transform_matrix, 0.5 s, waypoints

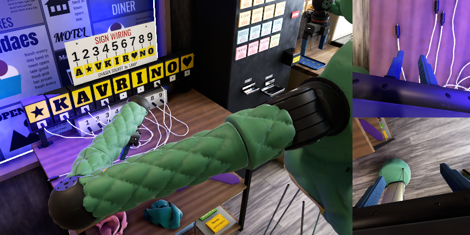R 507 -401 367, 0 0 -100, 0 -100 0, 110. L 598 515 123, 4 42 -91, 100 -9 0, 30. Base. Camera -305 800 928, 71 -42 -57, -53 -85 -2
right matrix: 1.000 -0.001 -0.001 0.507 -0.001 -1.000 -0.001 -0.401 -0.001 0.001 -1.000 0.367; gripper: 0.110
left matrix: 0.078 0.996 0.037 0.598 0.904 -0.086 0.418 0.515 0.420 0.001 -0.908 0.123; gripper: 0.030
base: 0.000 0.000 0.000

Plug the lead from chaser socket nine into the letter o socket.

right matrix: 1.000 -0.001 -0.003 0.508 -0.001 -1.000 -0.001 -0.400 -0.003 0.001 -1.000 0.366
left matrix: -0.067 0.997 -0.031 0.558 0.906 0.074 0.417 0.560 0.418 0.000 -0.908 0.077
